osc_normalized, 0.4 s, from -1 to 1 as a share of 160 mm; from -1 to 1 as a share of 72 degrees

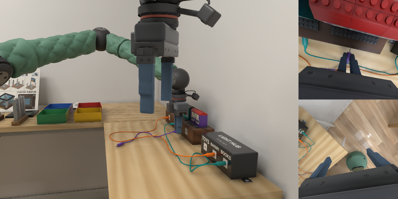R 739 48 258, 0 0 -100, 0 -100 0, 110. L 678 579 43, 2 1 -100, 50 -87 0, 11. Base. Camera 847 -340 325, -30 94 -17, 95 31 0

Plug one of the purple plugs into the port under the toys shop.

[0.000, 0.000, 0.000, 0.000, 0.000, 0.000, -1.00, 0.010, 0.006, -0.004, 0.003, 0.001, 0.000, 1.00, 0.000, 0.000, 0.000]
